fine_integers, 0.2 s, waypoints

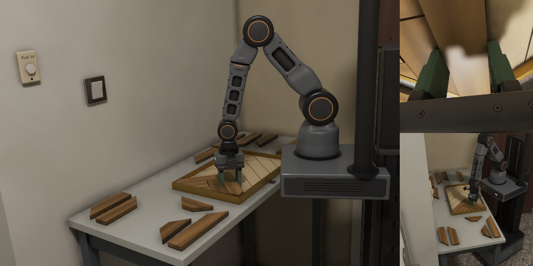R 360 33 42, 1 0 -100, -93 -37 -1, 48. Base. Camera 144 1382 602, 22 -94 -27, -98 -21 -7
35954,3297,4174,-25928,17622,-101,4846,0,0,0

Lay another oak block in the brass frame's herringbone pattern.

35949,3436,4108,-25954,17719,17,5548,12,0,-1
